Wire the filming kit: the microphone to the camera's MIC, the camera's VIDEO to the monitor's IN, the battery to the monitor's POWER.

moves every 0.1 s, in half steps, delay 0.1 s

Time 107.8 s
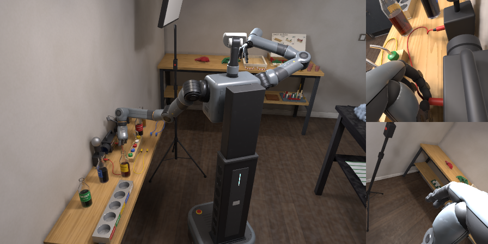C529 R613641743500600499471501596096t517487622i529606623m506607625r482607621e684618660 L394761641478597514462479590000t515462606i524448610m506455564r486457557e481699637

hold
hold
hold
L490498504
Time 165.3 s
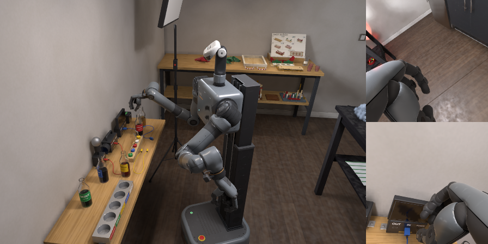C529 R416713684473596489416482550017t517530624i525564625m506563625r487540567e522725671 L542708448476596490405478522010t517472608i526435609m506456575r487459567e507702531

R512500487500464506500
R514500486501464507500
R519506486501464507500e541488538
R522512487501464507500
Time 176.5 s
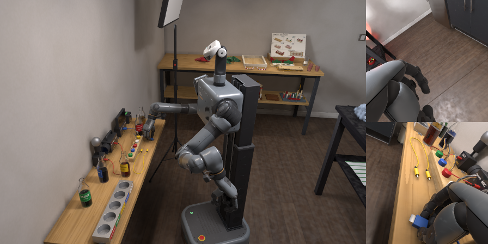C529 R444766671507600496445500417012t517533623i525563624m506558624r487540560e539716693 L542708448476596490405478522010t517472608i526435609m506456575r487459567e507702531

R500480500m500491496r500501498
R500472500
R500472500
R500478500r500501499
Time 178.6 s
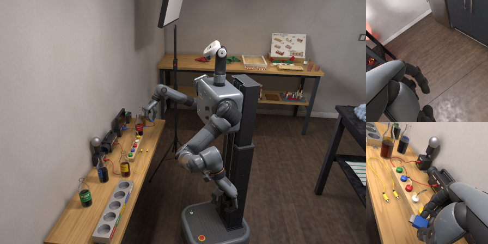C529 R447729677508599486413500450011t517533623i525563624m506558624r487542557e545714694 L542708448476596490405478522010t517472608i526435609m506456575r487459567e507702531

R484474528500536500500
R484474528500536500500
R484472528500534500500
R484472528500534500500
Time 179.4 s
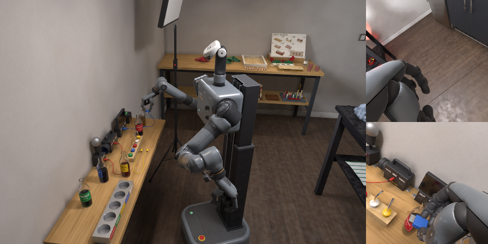C529 R439718689500599483400500502011t517533623i525563624m506558624r487542557e540715693 L542708448476596490405478522010t517472608i526435609m506456575r487459567e507702531

R452494513495534502500
R450496512495534502500
R450496512496534500500
R452496513496534500500
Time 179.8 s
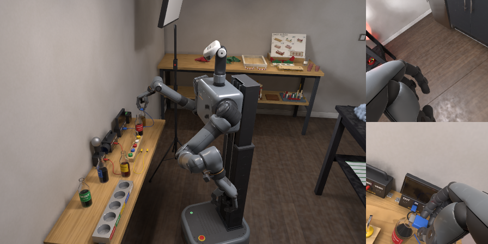C529 R428716692494598480404500528011t517533623i525563624m506558624r487542557e531717692 L542708448476596490405478522010t517472608i526435609m506456575r487459567e507702531

R457498511497530501500
R468498509497522501500
R480498507497516501500
R490498503 L502500501
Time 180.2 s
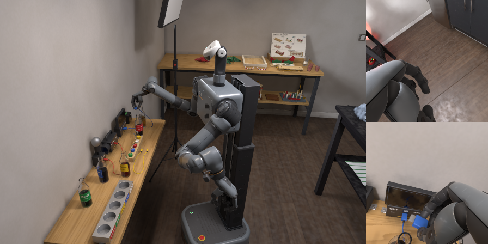C529 R419715694490597479412501548011t517533623i525563624m506558624r487542557e521717691 L542708448476596490405478522010t517472608i526435609m506456575r487459567e507702531

hold
hold
hold
R490500498499504502500
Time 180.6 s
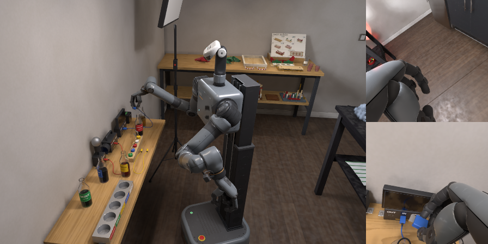C529 R417715695488597479414501551011t517533623i525563624m506558624r487542557e520717690 L542708448476596490405478522010t517472608i526435609m506456575r487459567e507703531

R476500495497512503500
R459498490496520505500
R445500486493526506500
R443502475493530508500
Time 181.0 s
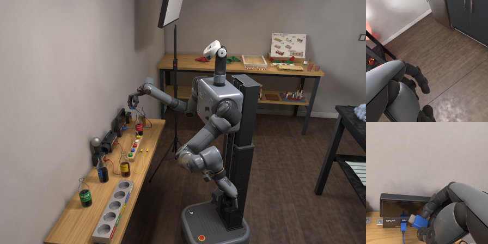C529 R411715693483596478420500561011t517533623i525563624m506558624r487542557e516717688 L542708448476596490405478522010t517472608i526435609m506456575r487459567e507703531

R449504462493532508500
R459508442493532508500
R471514423493532508500
R482520417494532509500
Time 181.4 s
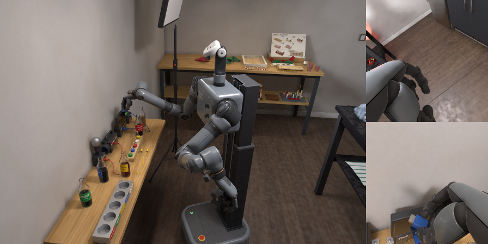C529 R400717683473593477437501578011t517533623i525563624m506558624r487542557e506718680 L542707448476596490405478522010t517472608i526435609m506456575r487459567e507703531

R489524420495532507500
R495532433497532503500
R499536450497532501500
R502542462498534499500
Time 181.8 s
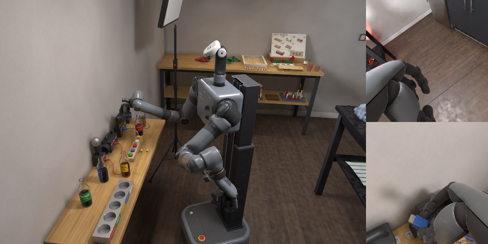C529 R397723667464592483458501591011t517533623i525563624m506558624r487542557e504721667 L542708448476596490405478522010t517472608i526435609m506456575r487459567e507703531

R505542467498534499500e496502468
R506544468500534500500e492500482
R506544468500534500500e487496488
R506542470499534497500e483494489
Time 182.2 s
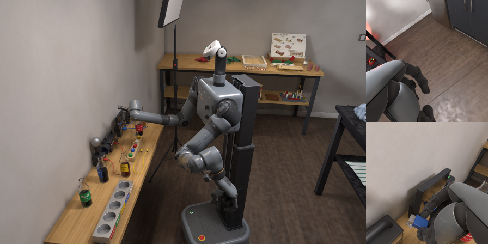C529 R398732660460591492484501599011t517533623i525563624m506558624r487542557e503722660 L542708448476596490405478522010t517472608i526435609m506456575r487459567e507703531

R507542473499534497500e480492485
R505542472501532498500e482494475
R505538472500530500500e484494465
R505528478500524500500
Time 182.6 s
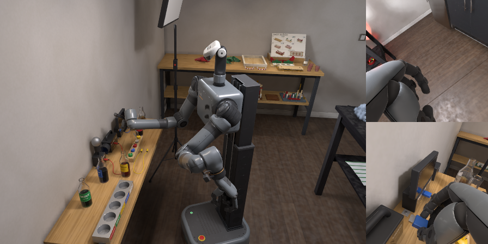C529 R399742654460592503509501600011t517533623i525563624m506558624r487542557e499720656 L542708448476596490405478522010t517472608i526435609m506456575r487459567e507703531

R503518486500514500500
R502508494498506499500
hold
hold
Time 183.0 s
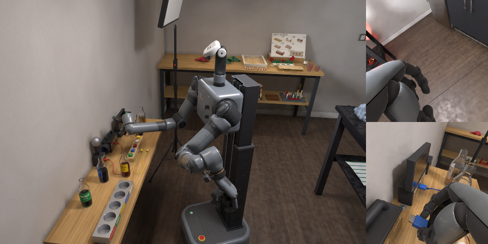C529 R400745652461592506519501598011t517533623i525563624m506558624r487542557e497719651 L542708448476596490405478522010t517472608i526435609m506456575r487459567e507703531

hold
R496510500500500494500
R490524503500500485500
R486536503498500478500
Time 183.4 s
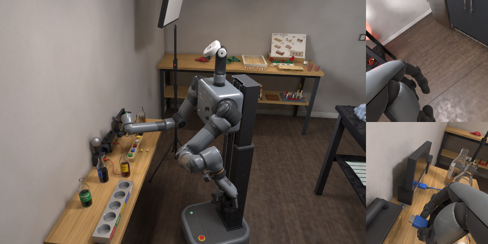C529 R400747652464593506519501598011t517533623i525563624m506558624r487542557e496719651 L542708448476596490405478522010t517472608i526435609m506456575r487459567e507703531

R483546504498500473500
R481544505498500473500
R481534505497500480500
R484520502
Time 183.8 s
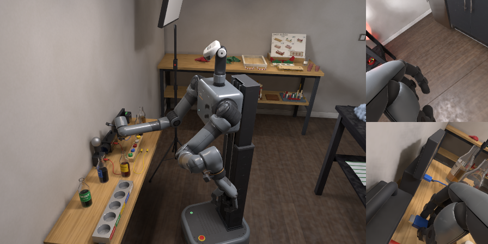C529 R396756653483598505519499598011t517533623i525563624m506558624r487542557e488714648 L542708448476596490405478522010t517472608i526435609m506456575r487459567e507703531

R487508501499500497500
R488502502
R493500501
hold
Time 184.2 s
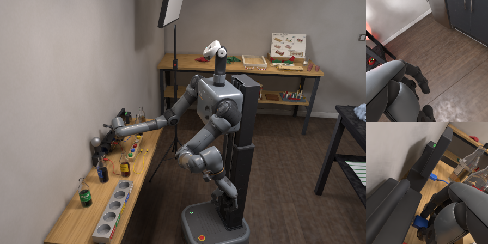C529 R394758653486599504519499598011t517533623i525563624m506558624r487542557e483710646 L542708448476596490405478522010t517472608i526435609m506456575r487459567e507703531

hold
hold
R496500499
hold
R495500496
